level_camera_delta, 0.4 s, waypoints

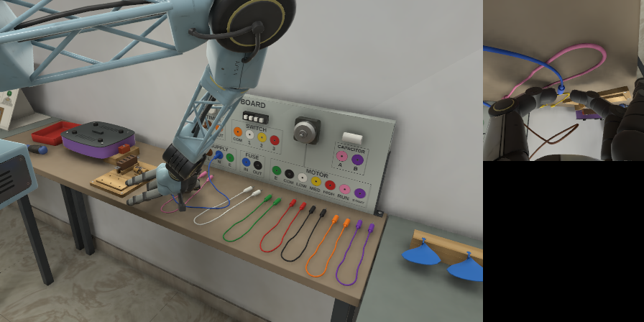R -210 584 931, -28 74 61, -94 -10 -31, 22, tips 0 -24 158, 30 124 157, 0 21 160, -30 125 157. Camera 601, 1 45 89, 100 -2 0

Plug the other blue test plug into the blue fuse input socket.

R498502505500500500501t500500500i500500500m500500501r500500500
